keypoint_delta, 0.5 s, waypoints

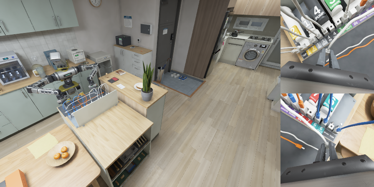R -923 1047 1128, 31 91 -27, 1 -28 -96, 13. L -645 1046 1432, 27 91 -30, -96 27 -4, 13. Base. Camera 1151, 0 60 80, 100 0 0

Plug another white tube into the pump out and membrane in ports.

R497507526556467476545477501 L489507516526468447501477456 B500500500
